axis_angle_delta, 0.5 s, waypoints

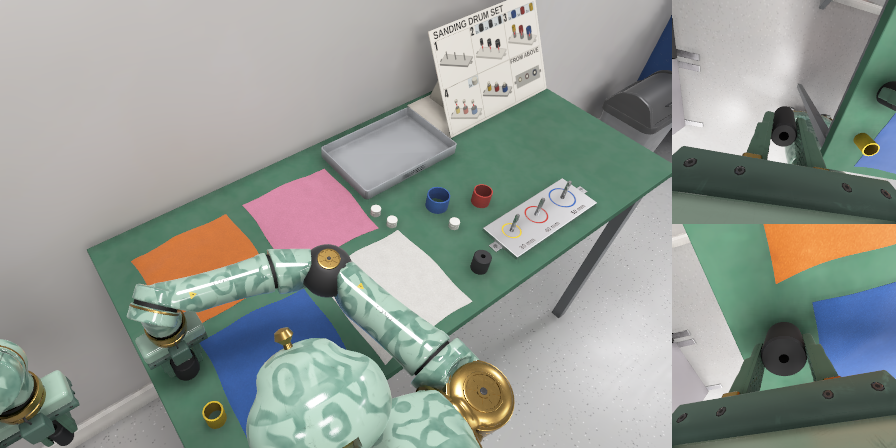R 545 95 33, 0 1 -100, 0 -100 -1, 46. L 495 307 133, 0 -1 -100, 0 -100 1, 26. Base. Camera 21 106 958, 53 -38 -76, -58 -82 0

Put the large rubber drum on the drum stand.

right position: -0.6 -1.5 7.6; gripper: 3.7
left position: -0.5 -1.4 0.0; gripper: 0.0
base: 0.0 0.0 0.0
